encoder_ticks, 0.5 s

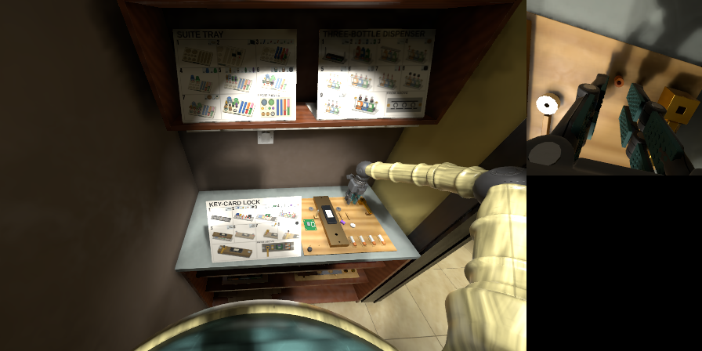R joints 95 53 50 72 -74 -56 -167, 811 -561 52, 0 0 -100, 0 -100 0, 26. Torso joints 839. Base. Camera 134 -5 847, 76 -3 -65, -5 -100 0
3123,2648,2615,2865,1206,1405,151,26,839,0,0,2048

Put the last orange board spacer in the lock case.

3106,2639,2612,2851,1213,1422,145,26,839,0,0,2048
